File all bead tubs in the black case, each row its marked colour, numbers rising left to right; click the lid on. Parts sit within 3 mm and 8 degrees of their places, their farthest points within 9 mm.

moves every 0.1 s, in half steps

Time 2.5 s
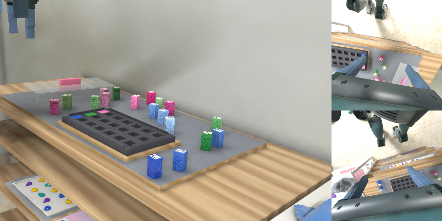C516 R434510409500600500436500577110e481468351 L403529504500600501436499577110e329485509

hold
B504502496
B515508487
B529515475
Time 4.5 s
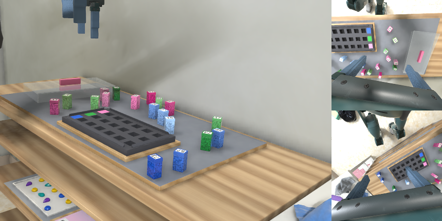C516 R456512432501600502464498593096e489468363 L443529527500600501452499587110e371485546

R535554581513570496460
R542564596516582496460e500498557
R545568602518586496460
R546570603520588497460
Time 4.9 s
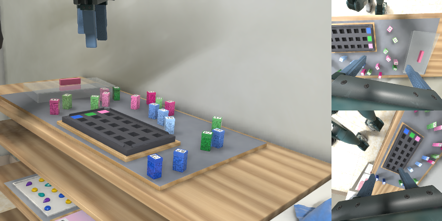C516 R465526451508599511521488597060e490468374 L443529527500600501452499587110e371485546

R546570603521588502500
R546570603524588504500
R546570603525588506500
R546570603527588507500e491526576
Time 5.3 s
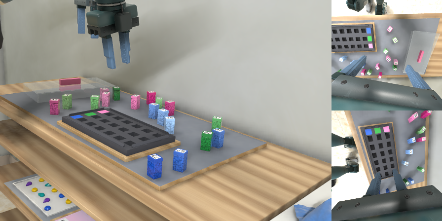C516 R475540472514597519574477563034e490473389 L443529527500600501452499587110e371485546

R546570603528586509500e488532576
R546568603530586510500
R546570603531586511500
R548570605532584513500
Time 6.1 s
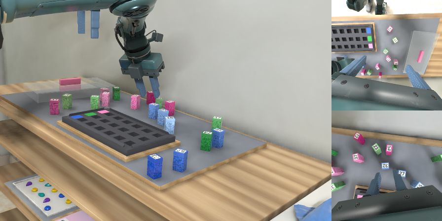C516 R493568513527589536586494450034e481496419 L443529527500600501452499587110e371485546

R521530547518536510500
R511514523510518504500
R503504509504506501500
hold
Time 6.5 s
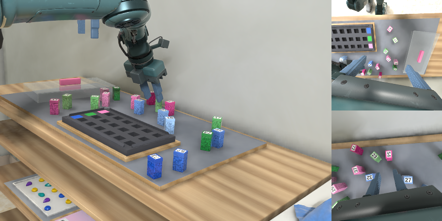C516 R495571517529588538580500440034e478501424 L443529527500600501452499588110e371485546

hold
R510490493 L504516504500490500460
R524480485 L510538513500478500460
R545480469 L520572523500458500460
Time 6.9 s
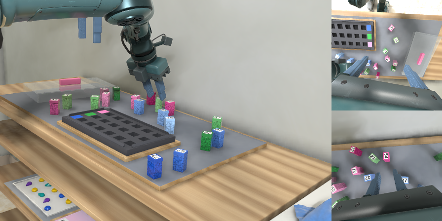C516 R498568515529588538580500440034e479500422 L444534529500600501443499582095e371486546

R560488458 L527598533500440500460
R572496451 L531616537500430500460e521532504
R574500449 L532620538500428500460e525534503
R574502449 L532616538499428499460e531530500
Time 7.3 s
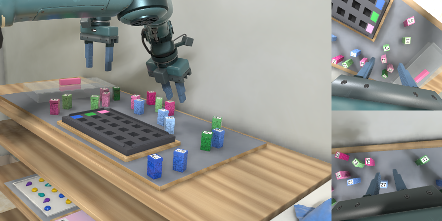C516 R513567505529588538580500441034e486499413 L450557536499600500411499545059e376493547

R568502452 L530604536499432499500e533532499
R553500462 L524574527501448499500
R534500475 L517546517501466499500
R514500489 L508520509501484499500
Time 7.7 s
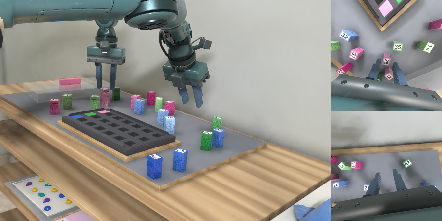C516 R522567498529588538580500441034e490500406 L455571541500600500401500513033e382498547

hold
hold
hold
hold
L501506501
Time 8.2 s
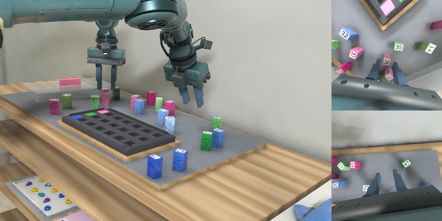C516 R522567498529588538580500441034e490500406 L455572541500600500401500512033e382499547

L500514503
L499522501
L500526500
L500524500
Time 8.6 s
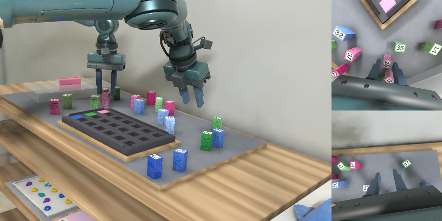C516 R522567498529588538580499441034e490500406 L455576541500600500401500512033e382500547

L500516500
L500508500
hold
hold
hold
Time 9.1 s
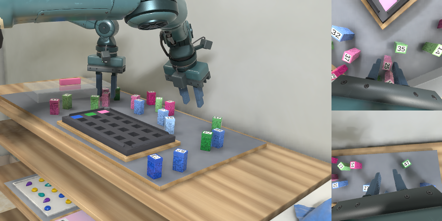C516 R522567498529588538580499441034e490500406 L455578541500600500401500513033e383501547

L500502500500500500480
hold
hold
hold
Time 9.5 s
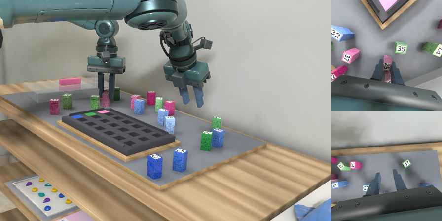C516 R522567498529588538580499441034e490500406 L455578541500600500401500513020e383501547

hold
L500498500
L500480500500500500490
L500456497500502500500
L503432489500514500500
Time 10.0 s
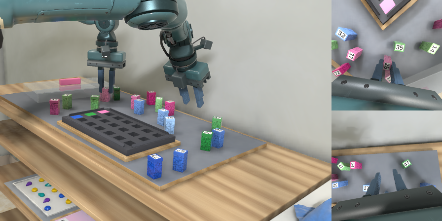C516 R522567498529588538580499441034e490500406 L455572541500600500401500514020e382500547

L507422476500532500500e500466497
L514434458500562500500e511470494
L520456438500588500500e526480492
L524480425500602500500e535494490
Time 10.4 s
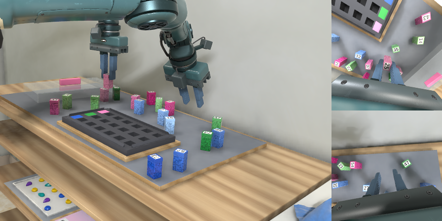C516 R522567498529588538580499441034e490500406 L458560531500600500419500559020e384495546

L526492421500608500500e541494487
L524500420500610500500e547498485
L526500421500610500500e545496483
L523502421500610500500
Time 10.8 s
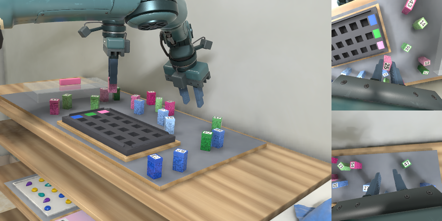C516 R522567498529588538580499441034e490500406 L463560515500600501484499599020e393494543

L524502422500610500500
L524506422500610500500
L524512425500604500500e552506473
L519528439500586500500e544508476
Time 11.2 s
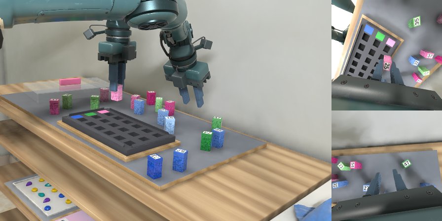C516 R522567498529588538580499441034e490500406 L468562499500600501556499583020e404495538

L513542456499562499500
L506546477499534499500
L503538492
L501520499
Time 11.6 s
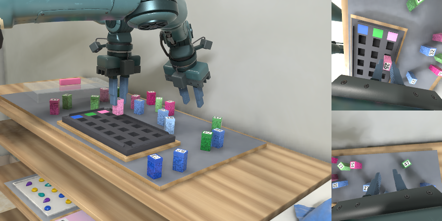C516 R522567498529588538580499441034e490500406 L470570495500600500573499569020e409499536

L500508500500500500500
hold
hold
hold
L501504501
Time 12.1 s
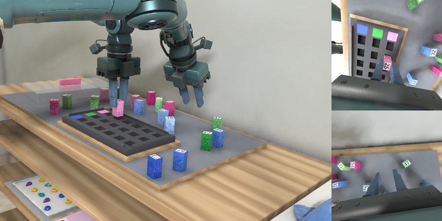C516 R522567498529588538580499441034e490500406 L470571495500600500573499568020e409500536

L503508503
L501512501
L500512500
L499512499
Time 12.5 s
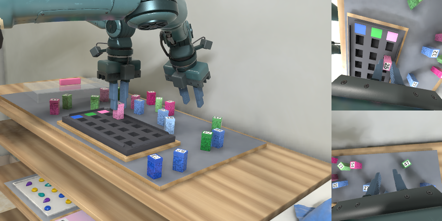C516 R522567498529588538580499441034e490500406 L470573495500600501573499569020e409501536

L500512500
L500514500
L500512500
L500512500
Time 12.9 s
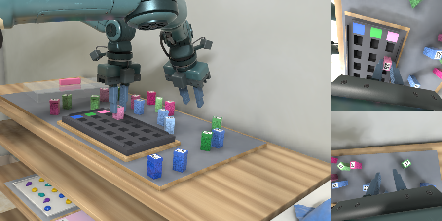C516 R522567498529588538580499441034e490500406 L470575495500600500573499569020e409502535

L500512500
L500510500
hold
hold
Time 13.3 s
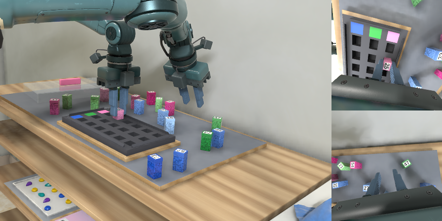C516 R522567498529588538580499441034e490500406 L470577495500600500573499569020e409503535

hold
L500500500500500500513
L500498500
hold
L500498500
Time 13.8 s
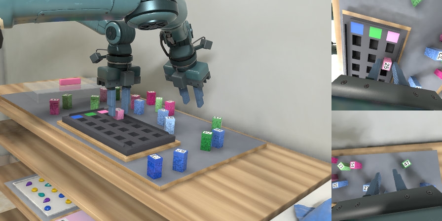C516 R522567498529588538580499441034e490500406 L470577495500600500573499569033e409503535

L500498500
L500494500
L500482500
L497468503500502500500
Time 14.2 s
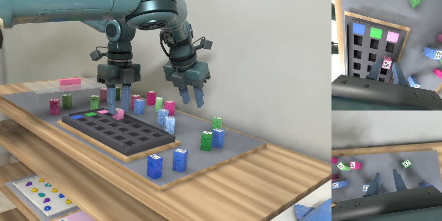C516 R522567498529588538580499441034e490500406 L470574495500600500573499569033e409502535

L491456514500508500500
L483456528500518500500e473474515
L467472555500534500500e449480528
L453490575500550500500e429494536
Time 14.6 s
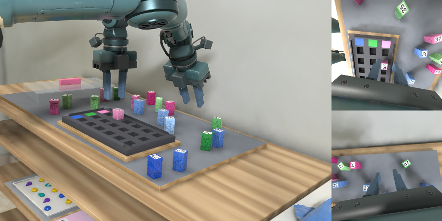C516 R522567498529588538580500441034e490500406 L465567503500600501584499555033e403498539

L443500590500560500500e416500538
L442500594500562500500
L443508593501562501500
L447518586501558501500
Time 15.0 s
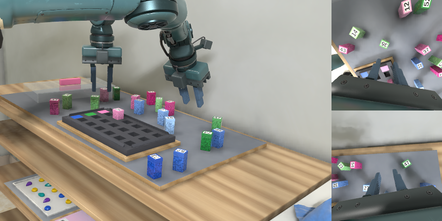C516 R522567498529588538580500441034e490500406 L453568522500600501599500514033e385499546

L457522565501544501500
L471522542500528500500
L489514520500514500500
hold
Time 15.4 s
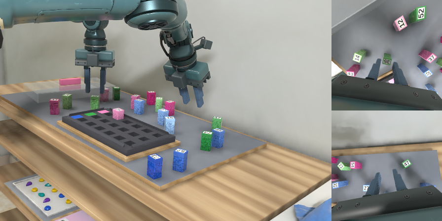C516 R522567498529588538580499441034e490500406 L448572530500600500600500496033e377501548

L500500500
hold
L500500500
L500506500
L500514500
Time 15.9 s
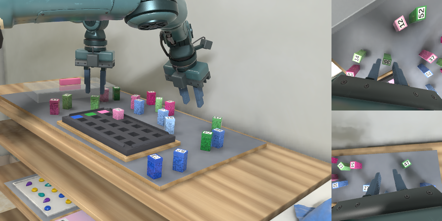C516 R522567498529588538580499441034e490500406 L448573530500600500600500496033e377501548

L500522500
L500524500
L500522500
L500518500
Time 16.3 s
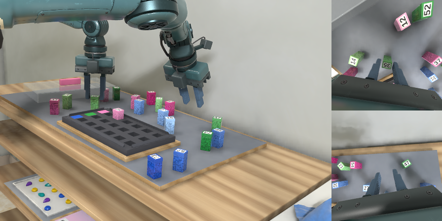C516 R522567498529588538580499441034e490500406 L448577530500600500600500496033e377503548

hold
hold
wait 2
L500502500500500500484
R501498501
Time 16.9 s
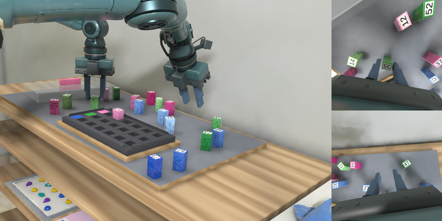C516 R522567498529588538580499441034e490500406 L448578530500600500600500496030e378504548

hold
R500496500
hold
R501498499 L500498500
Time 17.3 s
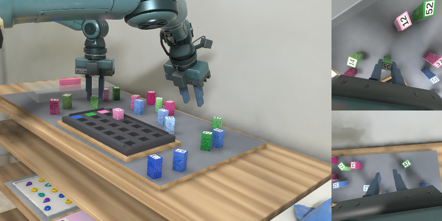C516 R522567498529588538580499441034e490500406 L448578530500600500600500496024e378504548

R509504497501494499500 L500480500500500500490e497486500
R520508494504488499500 L500456497500498500500
R537512489507478499500 L504432490500486500500
R550514485509468497500 L510422479500472500500
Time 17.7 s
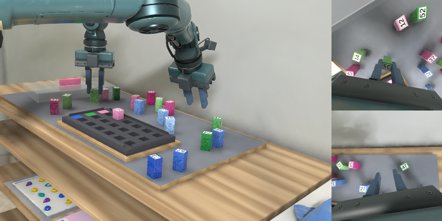C516 R526568497526587543585500448034e492502403 L448570529500600501600500500024e377500548

R557512483511462494500 L519434459500446500500
R557510483513464493500 L524458442500424500500e538476490
R545506486510472493500 L529480432500408500500e550482488
R528502492507482496500 L529494429499402501500e555486485
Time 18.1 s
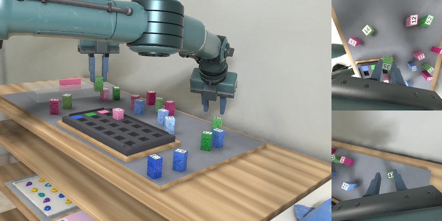C516 R537571493518582554595500469034e494511398 L453560518500600501588499547024e383495546

R514498497 L529500429499402501500e558490482
L529500429500400500500e558490479
L530500428500400500500e558492476
L530500428499400499500e558492473
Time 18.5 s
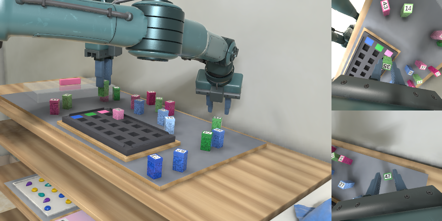C516 R539570493516581556596500473034e494512398 L459560504500600501537499593024e396493542

L530500428500400500500e558492471
L530500428500402500500e560492466
L530506428500402500500e560496464
L529512432500406497500e554498464
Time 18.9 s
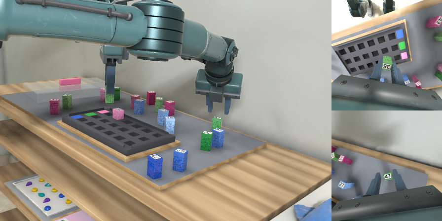C516 R539570493516581556596499473034e494512398 L465561489500600501468499595024e408492535

L524528445499422499500e548510466
L517544460499444499500e534514475
L509546480500468500500e521518485
L503536494
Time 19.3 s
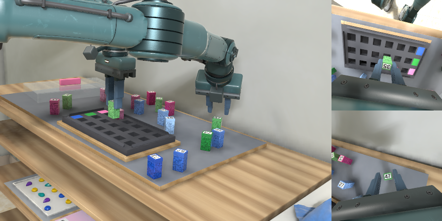C516 R539571493516581556596499473034e494512398 L469568480500600501432499573024e416494529

R500498500 L500520500
hold
hold
hold
R500502500 L501500501
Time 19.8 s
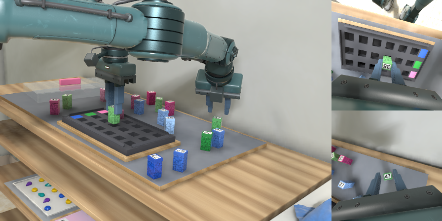C516 R539570493516581556596499472034e494512398 L469571480500600501431499573024e416496529

R499506499 L501506501
R499510499 L501510501
R499514499 L500512500
R500514500 L500512500
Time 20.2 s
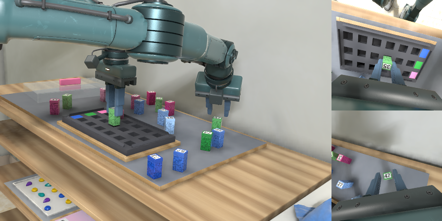C516 R539572492516581556596499472034e494513397 L469572480500600501431499573024e417497529

R500512500 L500512500
R500512500 L500512500
R500512500 L500510500
R500512500 L500510500
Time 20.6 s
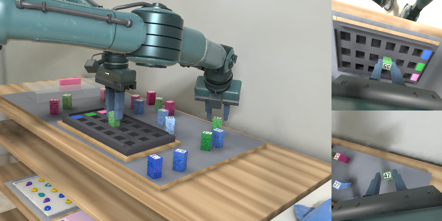C516 R539575492516581556596499472034e493515398 L469575480500600501431499573024e417498529

R500512500 L500512500
R500512500 L500512500
R500508500 L500508500
R500504500 L500504500
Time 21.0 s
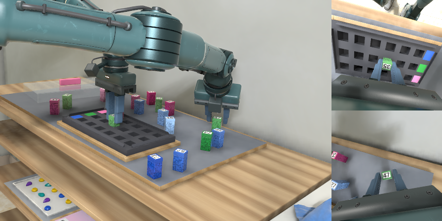C516 R539577492516581556596499473034e493516398 L469577480500600501431499573024e417499529

hold
hold
R500500500500500500483 L500500500500500500510
hold
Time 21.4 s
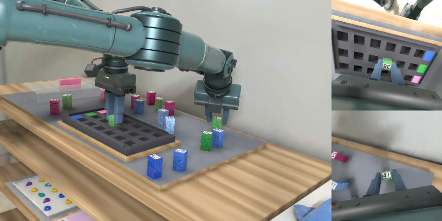C516 R539577492516581556596499473028e493516398 L469577480500600501431499573028e417499529

L500498500
R500502500
L500496500
hold
